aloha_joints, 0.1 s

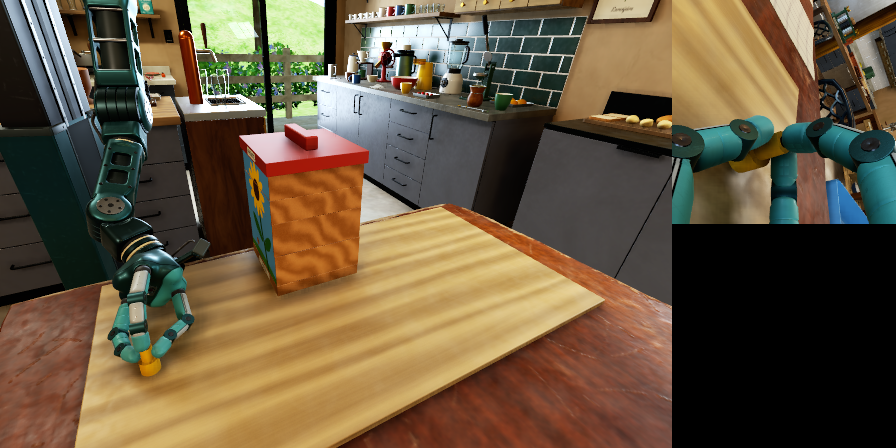R joints 87 18 50 73 -38 -17, 185 -575 53, 10 -97 -21, -85 -19 49, 9, tips 0 -17 151, 7 4 148, -12 7 151. Torso joints 769. Base. Camera 353 -915 400, 21 85 -48, 98 -22 3
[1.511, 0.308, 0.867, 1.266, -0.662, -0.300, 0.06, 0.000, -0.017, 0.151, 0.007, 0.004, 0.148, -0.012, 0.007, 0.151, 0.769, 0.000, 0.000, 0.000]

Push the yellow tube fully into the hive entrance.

[1.510, 0.285, 0.941, 1.175, -0.692, -0.183, 0.00, 0.000, -0.011, 0.148, 0.005, 0.003, 0.147, -0.003, 0.002, 0.146, 0.769, 0.000, 0.000, 0.000]
